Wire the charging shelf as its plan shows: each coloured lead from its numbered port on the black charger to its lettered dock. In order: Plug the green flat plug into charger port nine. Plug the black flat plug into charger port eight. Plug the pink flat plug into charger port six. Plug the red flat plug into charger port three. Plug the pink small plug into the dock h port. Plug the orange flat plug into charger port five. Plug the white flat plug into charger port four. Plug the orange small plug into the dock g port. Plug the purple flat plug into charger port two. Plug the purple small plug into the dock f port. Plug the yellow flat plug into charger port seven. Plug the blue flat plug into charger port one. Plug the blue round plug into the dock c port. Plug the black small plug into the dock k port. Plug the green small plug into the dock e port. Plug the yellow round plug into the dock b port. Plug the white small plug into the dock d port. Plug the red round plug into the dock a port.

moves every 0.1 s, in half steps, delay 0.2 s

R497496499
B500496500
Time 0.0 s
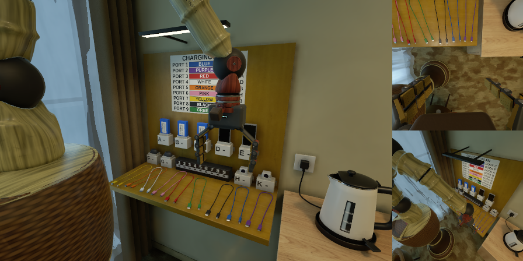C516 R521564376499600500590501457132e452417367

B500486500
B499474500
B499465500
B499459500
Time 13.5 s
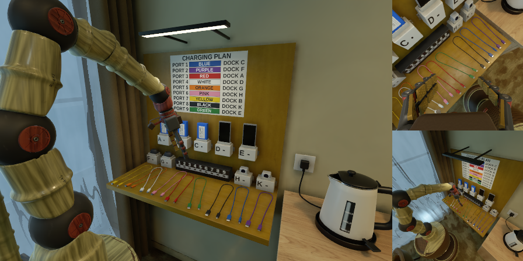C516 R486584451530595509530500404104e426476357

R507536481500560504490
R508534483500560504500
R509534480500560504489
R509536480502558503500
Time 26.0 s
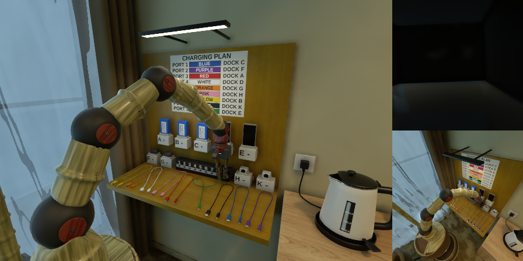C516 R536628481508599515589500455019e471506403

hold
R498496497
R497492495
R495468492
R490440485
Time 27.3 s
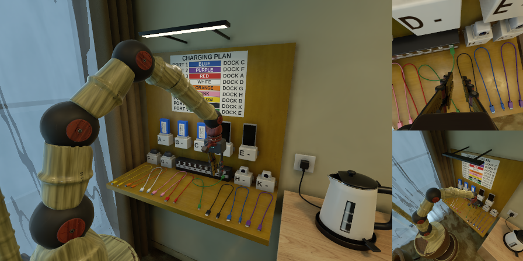C516 R526613461512598514579500438024e457491386

R491500470500562500500
R489500471500562500500
R489502471500562500500
R492500472500562500504
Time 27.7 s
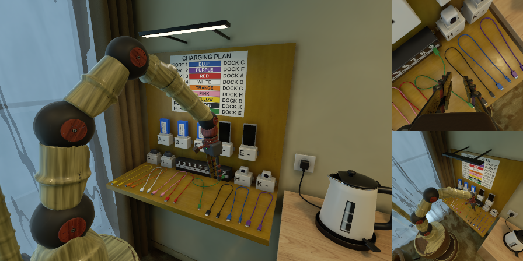C516 R524614455517598507537500407031e454489384

R491502470500562500500
R491502470500562500503
R491502470499562498500
R489500471499562498500
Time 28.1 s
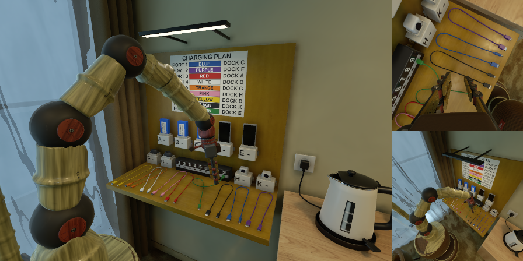C516 R523615449519598499497500400035e453489383

R489502471502562499500
R490502473500562500504
R491502470500562500500
R491502470499562498500
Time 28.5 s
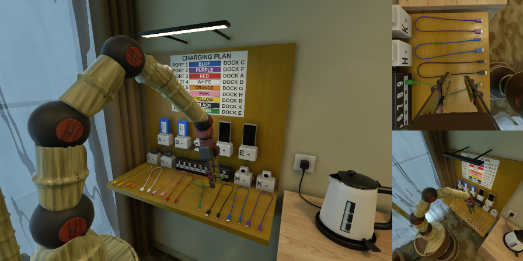C516 R521616443518598491452500412037e452489383

R491502470500562500500
R490502473500562500504
R489502471498562501500
R489502471498562501500
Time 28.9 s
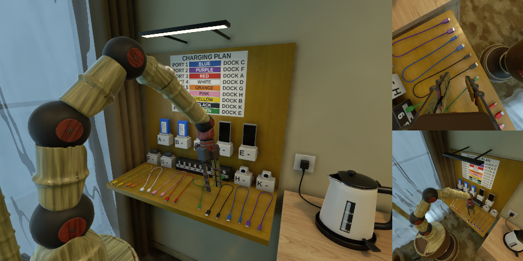C516 R519617437511598483414501448042e454490384

R491502470500562500500
R491502470500562500504
R489502471498562501500
R489504476498558501500
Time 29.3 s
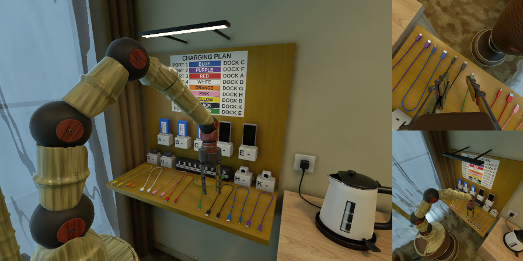C516 R517618431502598479400500493046e456490383

R493516481500550500500
R496526486500542500500
R500532496500526500500
R502532503
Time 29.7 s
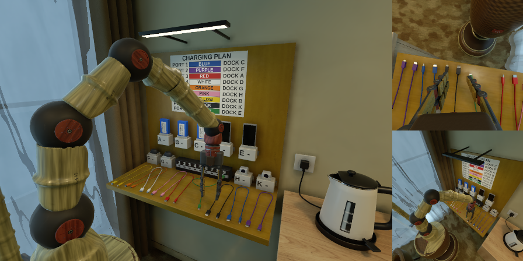C516 R515620427494598480405500530049e458491382

R499520503500502500500
R497506499
hold
hold
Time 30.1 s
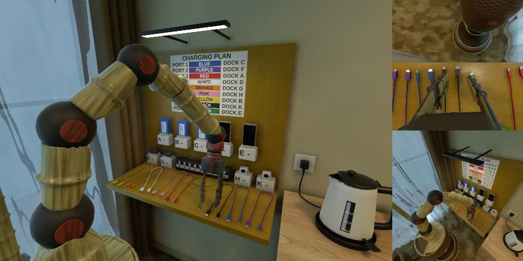C516 R516627427491598480409500541049e462494384

hold
hold
R497514495503498498480
R496528490507498496477
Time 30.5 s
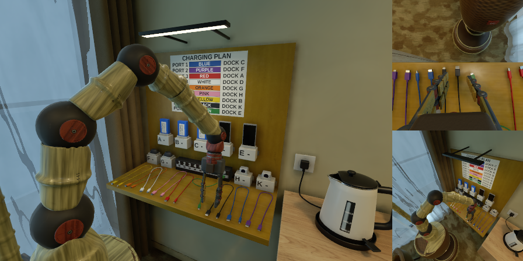C516 R515627427491598480409500541049e462494384

R495520492505498497500
R498504497
hold
hold
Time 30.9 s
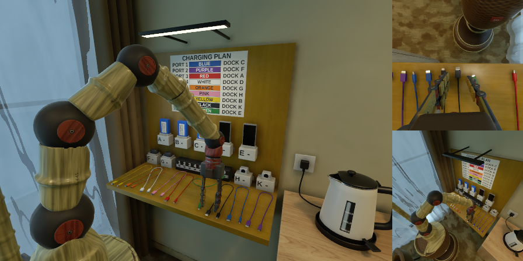C516 R515631425493598483408501540039e461494384

hold
hold
R497506499
R497518499
R499522498
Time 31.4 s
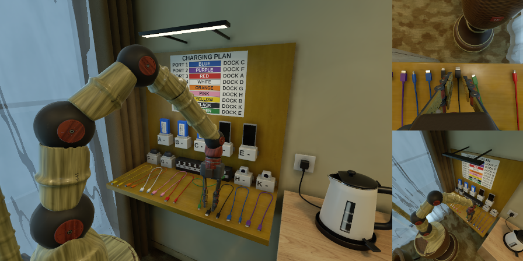C516 R515632425493598483408501540026e462495384

R499516498
R499508498
R497506499500500500474
R497506499
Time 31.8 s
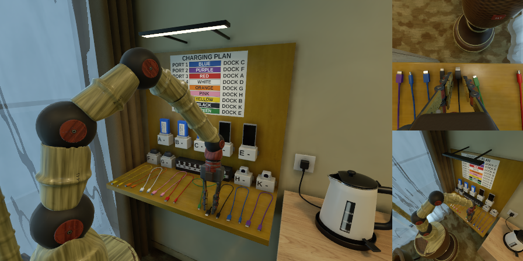C516 R515635425493598483408501540026e463496385

hold
hold
hold
hold
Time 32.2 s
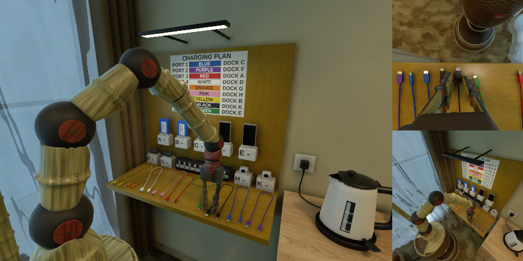C516 R515635425494598483409502540022e463496385

hold
hold
hold
hold
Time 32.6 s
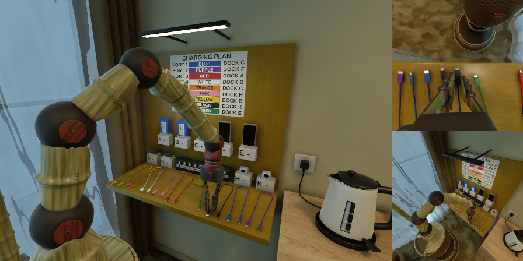C516 R516635425494598483409502540015e463496385

hold
hold
R494476499
R493448500499496503500
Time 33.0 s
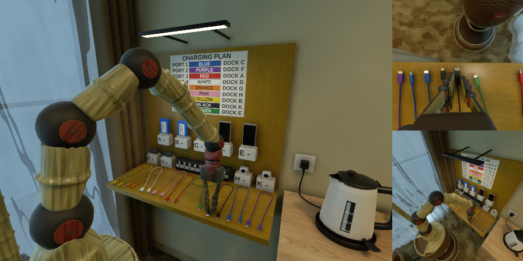C516 R516635425494598483409502540015e463496385

R497430507500484500500
R498436511500468500500
R500456519500452500500
R502480525498444501500
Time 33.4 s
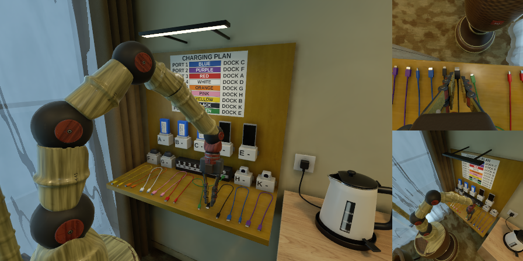C516 R515625426495598483405501532015e459492382

R500492526498440501500
R500492526500440500500
R500488526502440499500
R500488526502440499500
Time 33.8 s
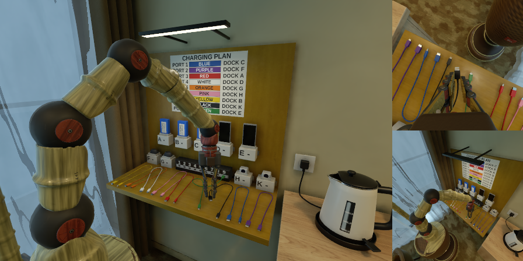C516 R516621433503598481401500485015e456491383

R500490526500440500500
R502490525499440498500
R502490525500440500500
R500490526500440500500
